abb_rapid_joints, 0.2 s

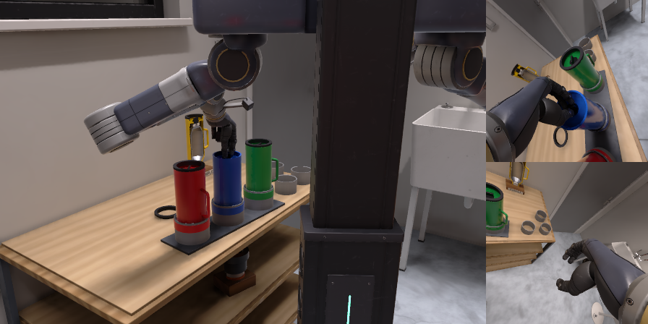R joints 53 67 -63 114 56 -91 29, 473 -186 361, 0 0 -100, 96 28 0, 43, tips 15 17 124, 24 76 125, 6 76 125, -10 40 66, -22 39 59. L joints 88 62 -98 121 47 -63 23, 415 264 235, 0 2 -100, -98 22 0, 5, tips 13 -35 124, 25 -57 126, 6 -54 122, -10 -40 59, -21 -40 54. Torso joints 670. Base. Camera -827 141 615, 95 6 -31, 6 -100 -1
T_ROB_R: MoveAbsJ [53.2,66.7,-63.4,114.2,56.2,-90.9,29.3], vmax, fine, tool0;
T_ROB_R: g_MoveTo 43.4;
T_ROB_R: Set_thumb [15.0,17.4,124.2];
T_ROB_R: Set_index [24.2,76.1,125.5];
T_ROB_R: Set_middle [6.3,75.5,125.2];
T_ROB_R: Set_ring [-10.3,40.3,65.7];
T_ROB_R: Set_little [-21.8,39.4,59.4];
T_ROB_L: MoveAbsJ [87.9,62.4,-98.3,121.0,47.2,-63.5,23.0], vmax, fine, tool0;
T_ROB_L: g_MoveTo 5.3;
T_ROB_L: Set_thumb [12.8,-34.9,124.4];
T_ROB_L: Set_index [24.8,-56.5,125.7];
T_ROB_L: Set_middle [6.0,-53.8,121.7];
T_ROB_L: Set_ring [-9.6,-40.3,58.9];
T_ROB_L: Set_little [-21.3,-40.2,53.7];
Set_torso [670.0];
Set_base [0.0,0.0,0.0];

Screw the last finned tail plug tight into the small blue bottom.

T_ROB_R: MoveAbsJ [52.8,67.1,-63.2,113.8,56.5,-91.1,29.3], vmax, fine, tool0;
T_ROB_R: g_MoveTo 43.6;
T_ROB_R: Set_thumb [15.4,17.9,124.2];
T_ROB_R: Set_index [24.1,76.2,125.5];
T_ROB_R: Set_middle [6.3,75.2,125.1];
T_ROB_R: Set_ring [-10.4,40.4,65.3];
T_ROB_R: Set_little [-20.9,38.9,59.5];
T_ROB_L: MoveAbsJ [87.2,68.4,-98.5,112.6,71.8,-55.8,-9.5], vmax, fine, tool0;
T_ROB_L: g_MoveTo 0.0;
T_ROB_L: Set_thumb [23.4,-84.8,90.6];
T_ROB_L: Set_index [17.4,-29.0,110.3];
T_ROB_L: Set_middle [4.9,-37.9,112.0];
T_ROB_L: Set_ring [-9.6,-40.8,57.6];
T_ROB_L: Set_little [-21.3,-41.2,52.3];
Set_torso [667.9];
